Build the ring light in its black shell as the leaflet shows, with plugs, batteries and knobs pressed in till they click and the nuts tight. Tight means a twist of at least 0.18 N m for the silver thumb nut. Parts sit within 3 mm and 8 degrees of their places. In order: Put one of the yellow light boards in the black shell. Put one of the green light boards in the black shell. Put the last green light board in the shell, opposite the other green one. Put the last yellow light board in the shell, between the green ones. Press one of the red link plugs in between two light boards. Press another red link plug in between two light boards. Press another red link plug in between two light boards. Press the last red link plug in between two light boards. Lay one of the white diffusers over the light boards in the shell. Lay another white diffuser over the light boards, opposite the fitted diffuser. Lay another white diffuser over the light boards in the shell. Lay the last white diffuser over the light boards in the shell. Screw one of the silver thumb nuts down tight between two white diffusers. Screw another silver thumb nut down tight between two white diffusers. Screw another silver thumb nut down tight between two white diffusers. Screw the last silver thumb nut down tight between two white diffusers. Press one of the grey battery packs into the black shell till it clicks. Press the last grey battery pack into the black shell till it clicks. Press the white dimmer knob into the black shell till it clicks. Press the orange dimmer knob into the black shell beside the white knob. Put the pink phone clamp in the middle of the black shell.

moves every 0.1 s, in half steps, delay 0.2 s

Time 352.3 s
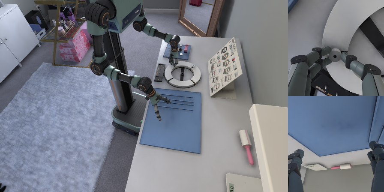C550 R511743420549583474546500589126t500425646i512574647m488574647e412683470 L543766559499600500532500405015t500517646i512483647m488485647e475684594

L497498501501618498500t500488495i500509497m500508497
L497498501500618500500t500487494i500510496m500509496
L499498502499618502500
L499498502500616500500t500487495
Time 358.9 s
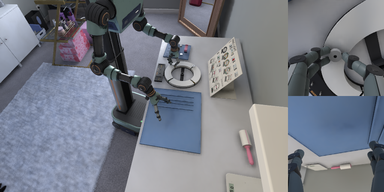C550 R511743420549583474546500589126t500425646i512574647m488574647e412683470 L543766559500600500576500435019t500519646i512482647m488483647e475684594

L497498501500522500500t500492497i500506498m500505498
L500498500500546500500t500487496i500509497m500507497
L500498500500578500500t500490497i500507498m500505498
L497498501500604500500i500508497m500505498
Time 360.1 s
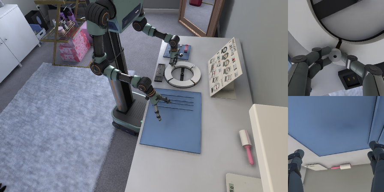C550 R511743420549583474546500589126t500425646i512574647m488574647e412683470 L542766559500600500424500435016t500517645i512483647m488485646e475684594

L498498499500618500500
L498498499500616500500
L498496499500618500500
L498496499499616502500
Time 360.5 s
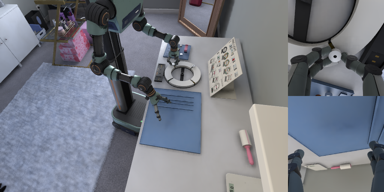C550 R511743420549583474546500589126t500425646i512574647m488574647e412683470 L542766560500600501400500506016t500517645i512483647m488485646e475684594

L498498499499618502500
L498498499500616500500
L498496499500618500500
L496496498500618500500
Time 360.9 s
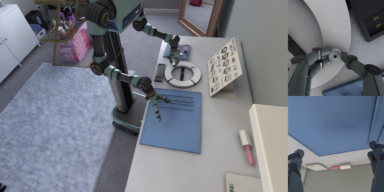C550 R511743420549583474546500589126t500425646i512574647m488574647e412683470 L543766560500600500440500580016t500517645i512483646m488485646e475684595

L496498498499616502500
L496498498499618502500
L496496498500616500500
L496496498500616500500
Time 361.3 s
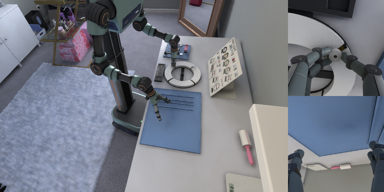C550 R511743420549583474546500589126t500425646i512574647m488574647e412683470 L543766560500600500534500594016t500517645i512483646m488485646e475684595

L496498500500618500500
L497496501500616500500
L497496501500618500500
L497498501500610500500
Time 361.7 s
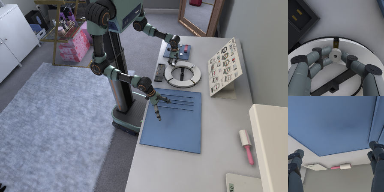C550 R511743420549583474546500589126t500425646i512574647m488574647e412683470 L543766559500600500589500546016t500517645i512483646m488486646e475684594

L497496501500568500500
L497496501500526500500
hold
hold
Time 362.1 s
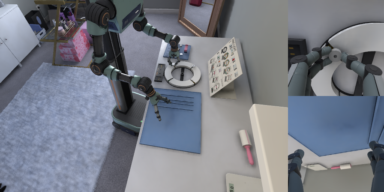C550 R511743420549583474546500589126t500425646i512574647m488574647e412683470 L543766559500600500596500474016t500517645i512483646m488486646e475684594

hold
hold
L497496501500496500500t500494498i500506498m500504499
L497496501500484500500t500499500i500501500m500501500
L499496502500448500500t500501500i500498500m500498500
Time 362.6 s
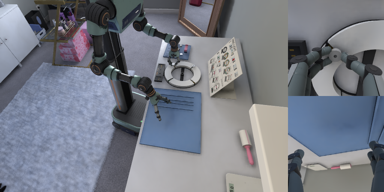C550 R511743420549583474546500589126t500425646i512574647m488574647e412683470 L543766559500600500597500474016t500518645i512483646m488485646e475684594

L499498502500410500500t500502500i500497500m500497500
L498498504500394500500
L498498504500392500500
L498498504500388500500
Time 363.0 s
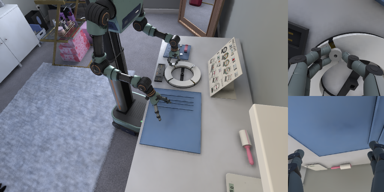C550 R511743420549583474546500589126t500425646i512574647m488574647e412683470 L543766559500600500595500530022t500520646i512481647m488483647e475684595

L499500502500388500500
L497500501500392500500
L497498501500392500500
L497498501500390500500m500499500
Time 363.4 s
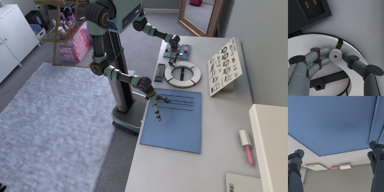C550 R511743420549583474546500589126t500425646i512574647m488574647e412683470 L543766560500600500542500591022t500521646i512480647m488482647e475684595

L497498501500388500500m500498500
L497498501500390500500
L497498501500390500500
L497498501500388500500t500501500
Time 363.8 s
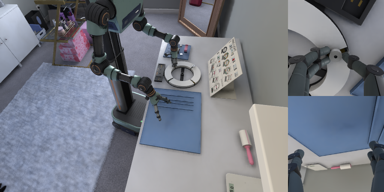C550 R511743420549583474546500589126t500425646i512574647m488574647e412683470 L542766560500600500473500596023t500521646i512480647m488481647e475684595

L498498499500388500500
L498498499500392500500
L498500499500392500500
L498500499500390500500
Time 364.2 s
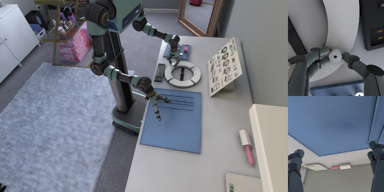C550 R511743420549583474546500589126t500425646i512574647m488574647e412683470 L542766559500600500406500535024t500521646i512480647m488480647e475684594

L498498499501388498500
L499498502501390498500
L497498501498392499500
L500498500498388499500
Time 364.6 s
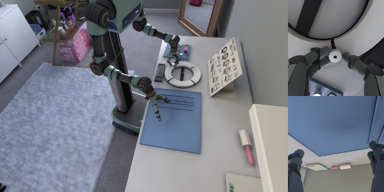C550 R511743420549583474546500589126t500425646i512574647m488574647e412683470 L542766559500600501410500456024t500522646i512480647m488480647e475684594

L500498500500390500500
L500498500500390500500
L500500500500388500500
L500500500500390500500
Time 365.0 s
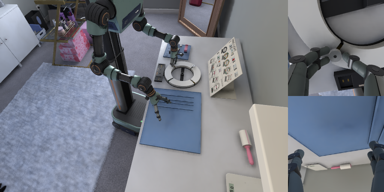C550 R511743420549583474546500589126t500425646i512574647m488574647e412683470 L542766559500600500463500407024t500522646i512480647m488480647e475684594

L499498502500398500500
L499498502500436500500
L499498502500474500500
hold
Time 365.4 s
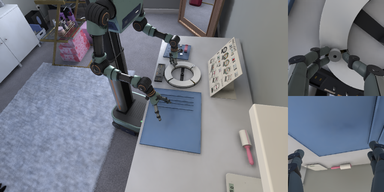C550 R511743420549583474546500589126t500425646i512574647m488574647e412683470 L543766559500600500539500408024t500522646i512480647m488480647e475684594

hold
Lt500495500i500504500m500504500
Li500505500m500505500
Lt500495500i500505500m500505500
Lt500499500i500501500m500505500
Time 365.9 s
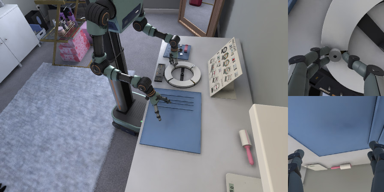C550 R511743420549583474546500589126t500425646i512574647m488574647e412683470 L543766559500600500541500409020t500519646i512482647m488482647e475684594

Lt500490496i500507497m500507497
Lt500480491i500515494m500514494
L497500501500502500500t500472485i500521490m500520490
L497498501500514500500i500520491m500519491
L497498501500530500500i500520491m500520491
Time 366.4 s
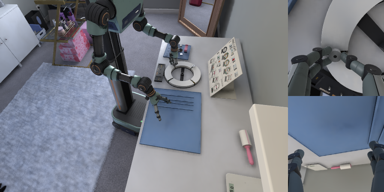C550 R511743420549583474546500589126t500425646i512574647m488574647e412683470 L543766559500600500541500409014t500516645i512485646m488485646e475684594

L497496501500558500500
L497496501498582499500
L497498501498594499500
L497496501500594500500
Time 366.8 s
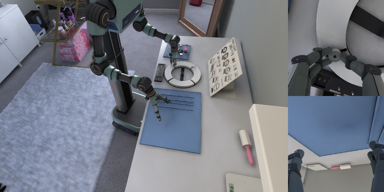C550 R511743420549583474546500589126t500425646i512574647m488574647e412683470 L543766559500600500502500400013t500516645i512485646m488485646e475684594

L497496501500594500500
L497496501500594500500
L499496502498596499500
L499496502498596499500
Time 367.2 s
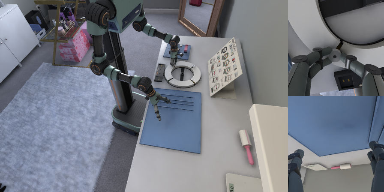C550 R511743420549583474546500589126t500425646i512574647m488574647e412683470 L542766559500600500437500423013t500515645i512485646m488485646e475684594

L499496502500596500500
L499496502500596500500
L499496502500594500500
L500496500500596500500
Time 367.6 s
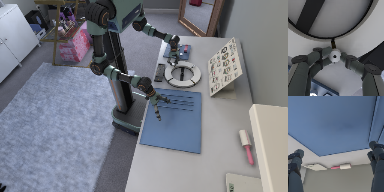C550 R511743420549583474546500589126t500425646i512574647m488574647e412683470 L542766559500600500401500483013t500516645i512485646m488485646e475684594

L500496500500596500500
L500496500500594500500
L500496500498594499500
L498496499498594499500
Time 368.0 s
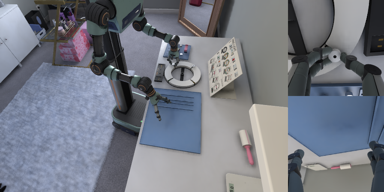C550 R511743420549583474546500589126t500425646i512574647m488574647e412683470 L542766560500600500415500552013t500516645i512485646m488485646e475684595

L498496499500596500500
L498496499500592500500
L499496497500574500500
L498496499500558500500
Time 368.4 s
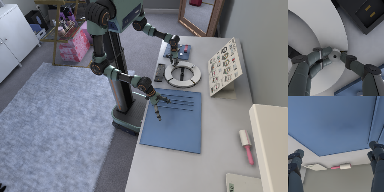C550 R511743420549583474546500589126t500425646i512574647m488574647e412683470 L542766560500600500467500594013t500516645i512485646m488485646e475684595

L496496498500548500500
L496496498500546500500
L496496498500544500500
L496496498500544500500
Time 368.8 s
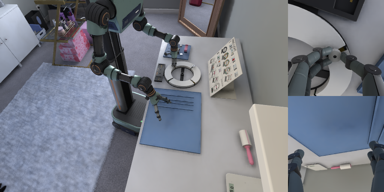C550 R511743420549583474546500589126t500425646i512574647m488574647e412683470 L543766560500600500505500600013t500516645i512485646m488486646e475684595

L496496498500534500500
L496496498500522500500
L496496498500516500500
L497498501500500500500
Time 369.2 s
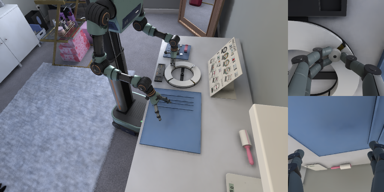C550 R511743420549583474546500589126t500425646i512574647m488574647e412683470 L543766560500600500530500596013t500516645i512485646m488486646e475684595

hold
hold
hold
hold
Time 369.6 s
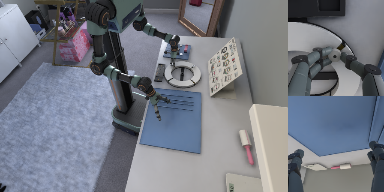C550 R511743420549583474546500589126t500425646i512574647m488574647e412683470 L543766560500600500529500596013t500516645i512485646m488486646e475684595

Lt500476487i500519492m500518492
Lt500488495i500510497m500509497
Lt500501500i500500501m500500501
Lt500501500i500498500m500498500
L497498501t500502500i500497500m500497500
Lt500503499i500496499m500496499
Lt500505500i500495500m500494500
Lt500505500m500494500
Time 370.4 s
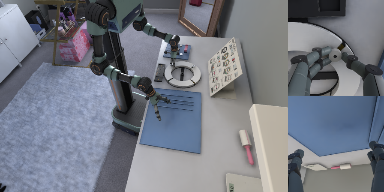C550 R511743420549583474546500589126t500425646i512574647m488574647e412683470 L543766560500600500529500596018t500519645i512483646m488483646e475684595

hold
L500494500m500498500
L500486500i500499500
L500474509500494500500
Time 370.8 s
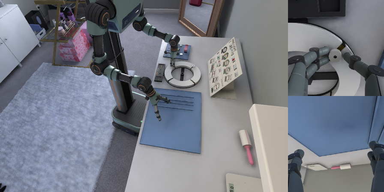C550 R511743420549583474546500589126t500425646i512574647m488574647e412683470 L543766560500600500530500596029t500524645i512478646m488477646e475684595

L499462522500484500500
L498466554500460500500
L500482589500432500500
L502494615500412500500
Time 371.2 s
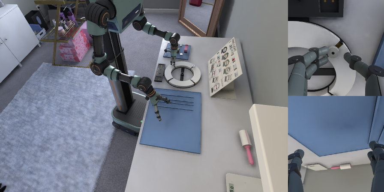C550 R511743420549583474546500589126t500425646i512574647m488574647e412683470 L543761562500600500524500597030t500524645i512477646m488477646e475683598

L503498622498406499500
L502498615498410499500
L501498596500422500500
L501498571500440500500
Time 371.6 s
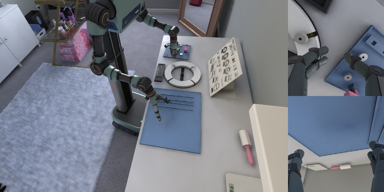C550 R511743420549583474546500589126t500425646i512574647m488574647e412683470 L543759587500600500458500591030t500524645i512477646m488477646e479672628

L499498547500458500500
L499498527500476500500
L499498511500490500500
hold
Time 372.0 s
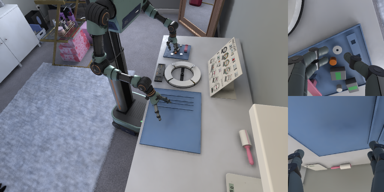C550 R511743420549583474546500589126t500425646i512574647m488574647e412683470 L544759601500600500425500567030t500524645i512477646m488477646e483664637

hold
hold
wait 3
L499508497t500501500i500498500m500499500
L499518497
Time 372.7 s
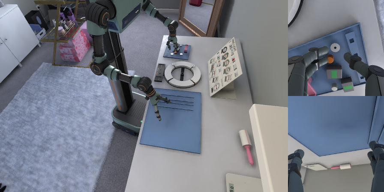C550 R511743420549583474546500589126t500425646i512574647m488574647e412683470 L544759602500600500424500565030t500524645i512477646m488477646e483664638

L498528499
L500536500m500499500
L500536500
L497530501
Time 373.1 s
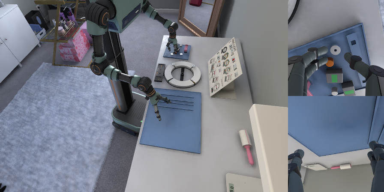C550 R511743420549583474546500589126t500425646i512574647m488574647e412683470 L544765601500600500424500565032t500525645i512475646m488476646e482668633

L497522501
L497512501
L500504500
L500500500
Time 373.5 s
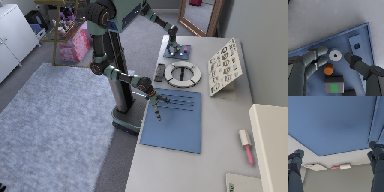C550 R511743420549583474546500589126t500425646i512574647m488574647e412683470 L544770602500600500424500565033t500525645i512475646m488475646e482670630

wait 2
Lt500496500i500505500m500505500
hold
Lt500496500
Lt500496500i500505500m500505500
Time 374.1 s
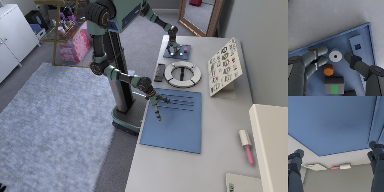C550 R511743420549583474546500589126t500425646i512574647m488574647e412683470 L544770602500600500424500565031t500525645i512476646m488476646e482671629

Lt500496500i500505500m500505500
Lt500496500i500505500
Lt500496500i500505500m500505500
Lt500499500i500501500m500501500
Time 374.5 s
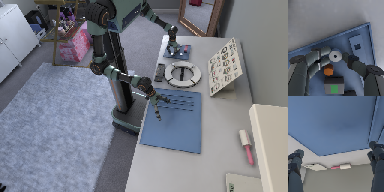C550 R511743420549583474546500589126t500425646i512574647m488574647e412683470 L544770602500600500424500565019t500519645i512483647m488483647e482671629

Lt500494498i500504498m500504498
Lt500490496i500507497m500507497
Lt500489495i500508496m500508496
Lt500488495i500509497m500509497
Lt500489496
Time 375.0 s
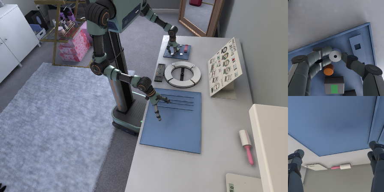C550 R511743420549583474546500589126t500425646i512574647m488574647e412683470 L544770602500600500424500565016t500517645i512484646m488484646e482671629

hold
L498494499
L498486499
L498470499500498500500
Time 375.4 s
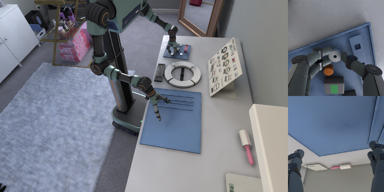C550 R511743420549583474546500589126t500425646i512574647m488574647e412683470 L544770602500600500424500565015t500517645i512485646m488485646e482671629

L498452499
L492444489500480500500
L486446472500450500500
L481462456500424500500
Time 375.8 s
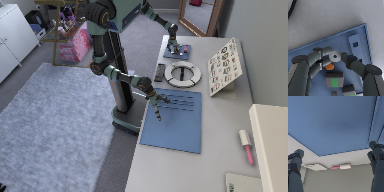C550 R511743420549583474546500589126t500425646i512574647m488574647e412683470 L544764601500600500423500564015t500517645i512485646m488485646e482668633

L478484447500408500500
L476494444500398500500
L475498446500400500500
L478498445500400500500
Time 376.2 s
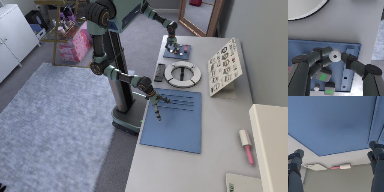C550 R511743420549583474546500589126t500425646i512574647m488574647e412683470 L540756591500600500400500509015t500517645i512485646m488485646e477670630

L478500445500398500500
L478498445500398500500
L477498446498400499500
L478498447498400499500
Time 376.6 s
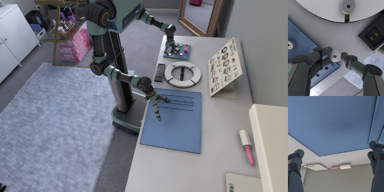C550 R511743420549583474546500589126t500425646i512574647m488574647e412683470 L535756580500600500421500438015t500517645i512485646m488485646e469676618

L477500449500398500500
L477500449500398500500
L477498449500400500500
L480498453500408500500
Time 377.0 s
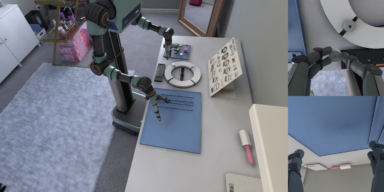C550 R511743420549583474546500589126t500425646i512574647m488574647e412683470 L530756568500600500486500401015t500517645i512485646m488485646e462679604

L483498459500422500500
L487500470500440500500
L491500479500458500500
L493500487500474500500
